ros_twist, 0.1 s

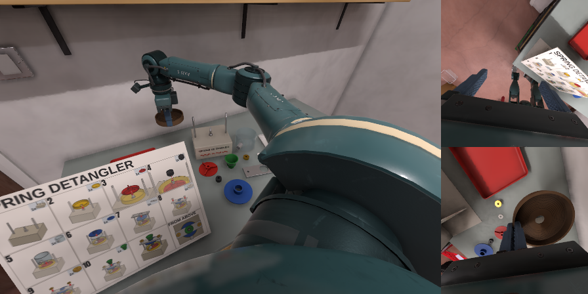R 574 -364 199, 0 1 -100, 79 -61 -1, 3. L 464 230 390, 0 0 -100, 0 -100 0, 110. Base. Head -51 41. Camera 82 -65 550, 47 -58 -66, -78 -63 0

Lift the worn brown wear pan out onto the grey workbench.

right_twist: {linear: {x: 0.010, y: 0.008, z: -0.242}, angular: {x: 0.00, y: 0.00, z: 0.00}}
right_gripper: {position: 0.000}
left_twist: {linear: {x: 0.000, y: 0.000, z: 0.000}, angular: {x: 0.00, y: 0.00, z: 0.00}}
left_gripper: {position: 0.110}
cmd_vel: {linear: {x: 0.000, y: 0.000}, angular: {z: 0.00}}
head: {pan: 0.00, tilt: 0.00}
